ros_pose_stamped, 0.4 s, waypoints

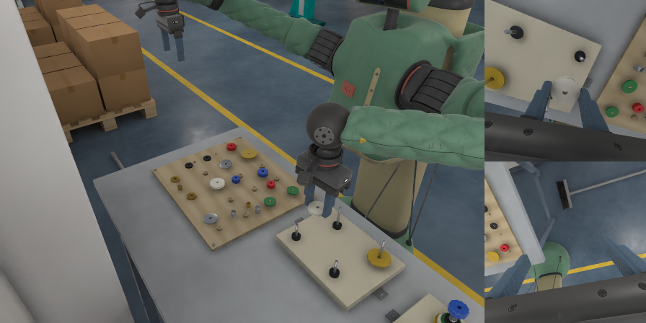R 645 -368 1091, 0 0 -100, 0 -100 0, 110. L 607 329 932, 1 -1 -100, 16 -99 1, 41. Camera 1048 765 1497, -40 -70 -59, -86 52 -3
right_pose: {position: {x: 0.6446, y: -0.3680, z: 1.0909}, orientation: {x: -1.000, y: 0.001, z: 0.000, w: 0.001}}
right_gripper: {position: 0.1100}
left_pose: {position: {x: 0.6074, y: 0.3295, z: 0.9316}, orientation: {x: 0.997, y: 0.080, z: 0.004, w: 0.003}}
left_gripper: {position: 0.0411}

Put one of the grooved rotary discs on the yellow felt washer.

right_pose: {position: {x: 0.6448, y: -0.3667, z: 1.0914}, orientation: {x: -1.000, y: 0.000, z: 0.000, w: 0.001}}
left_pose: {position: {x: 0.5419, y: 0.4678, z: 0.9299}, orientation: {x: 0.992, y: 0.128, z: -0.001, w: -0.001}}
left_gripper: {position: 0.0371}
